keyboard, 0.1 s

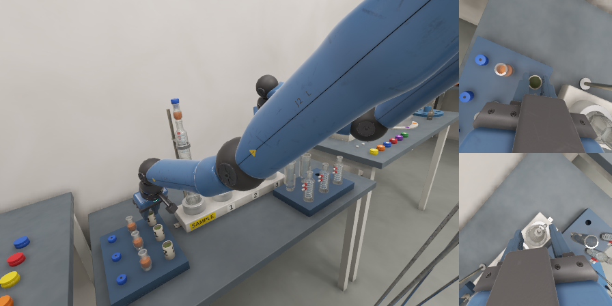R 124 286 877, 3 87 50, 100 0 -5, 55. L -319 457 623, -37 86 34, 69 0 73, 27. Camera 533, -4 39 92, 100 9 0

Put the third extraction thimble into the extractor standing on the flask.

R> z5 L> x1
